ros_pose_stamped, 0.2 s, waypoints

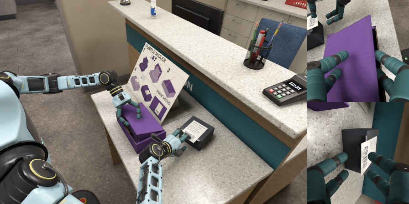R 582 -232 80, 87 12 -47, 47 6 88, 34, tips 18 -25 131, 19 25 131, -19 25 131, -19 -25 131. L 477 -15 107, 6 -73 -69, -95 17 -26, 41, tips 19 34 130, 19 -23 129, -19 -38 131, -19 38 131. Base. Camera 153 -554 746, 48 59 -65, 77 -64 0
right_pose: {position: {x: 0.5818, y: -0.2319, z: 0.0804}, orientation: {x: 0.564, y: 0.646, z: 0.388, w: 0.338}}
right_gripper: {position: 0.0335}
right_thumb: {thumb_x: 0.0183, thumb_y: -0.0251, thumb_z: 0.1310}
right_index: {index_x: 0.0186, index_y: 0.0247, index_z: 0.1310}
right_middle: {middle_x: -0.0186, middle_y: 0.0247, middle_z: 0.1314}
right_ring: {ring_x: -0.0186, ring_y: -0.0253, ring_z: 0.1315}
left_pose: {position: {x: 0.4774, y: -0.0154, z: 0.1073}, orientation: {x: 0.549, y: -0.736, z: 0.335, w: 0.212}}
left_gripper: {position: 0.0406}
left_thumb: {thumb_x: 0.0189, thumb_y: 0.0337, thumb_z: 0.1305}
left_index: {index_x: 0.0186, index_y: -0.0231, index_z: 0.1292}
left_middle: {middle_x: -0.0186, middle_y: -0.0377, middle_z: 0.1307}
left_ring: {ring_x: -0.0186, ring_y: 0.0382, ring_z: 0.1313}
base: {forward: 0.0000, left: 0.0000, turn_left: 0.000}

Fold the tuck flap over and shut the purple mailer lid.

right_pose: {position: {x: 0.5845, y: -0.2318, z: 0.0798}, orientation: {x: 0.565, y: 0.646, z: 0.388, w: 0.337}}
right_gripper: {position: 0.0307}
right_thumb: {thumb_x: 0.0183, thumb_y: -0.0221, thumb_z: 0.1310}
right_index: {index_x: 0.0186, index_y: 0.0217, index_z: 0.1310}
right_middle: {middle_x: -0.0186, middle_y: 0.0207, middle_z: 0.1314}
right_ring: {ring_x: -0.0186, ring_y: -0.0213, ring_z: 0.1315}
left_pose: {position: {x: 0.4781, y: -0.0151, z: 0.1054}, orientation: {x: 0.552, y: -0.735, z: 0.330, w: 0.217}}
left_gripper: {position: 0.0485}
left_thumb: {thumb_x: 0.0189, thumb_y: 0.0331, thumb_z: 0.1305}
left_index: {index_x: 0.0186, index_y: -0.0293, index_z: 0.1302}
left_middle: {middle_x: -0.0186, middle_y: -0.0332, middle_z: 0.1307}
left_ring: {ring_x: -0.0186, ring_y: 0.0408, ring_z: 0.1313}
